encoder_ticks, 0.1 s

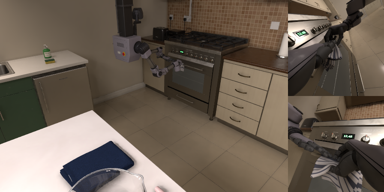R joints 23 7 79 84 -37 -53, 690 -142 698, 56 63 -53, 61 11 78, 23, tips 16 28 124, 22 67 126, 5 66 125, -11 41 63, -27 37 56. L joints 55 -11 37 48 -72 -75, 678 -22 658, 10 -34 -94, -23 91 -35, 29, tips 56 -104 74, 30 -143 97, 5 -153 102, -20 -145 96, -44 -120 89. Torso joints 214. Base. Camera -1355 -1771 1551, 59 67 -45, 74 -68 -3
2314,2126,2952,3004,1623,1439,23,16,28,124,22,67,126,5,66,125,-11,41,63,-27,37,56,2677,1924,2470,2599,1230,1192,29,56,-104,74,30,-143,97,5,-153,102,-20,-145,96,-44,-120,89,214,0,0,2048

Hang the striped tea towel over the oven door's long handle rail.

2308,2127,2954,3009,1624,1434,32,15,23,124,23,70,125,5,70,125,-12,40,66,-27,37,59,2678,1922,2466,2588,1227,1198,29,56,-104,74,30,-143,97,5,-153,102,-19,-138,104,-44,-122,86,214,0,0,2048
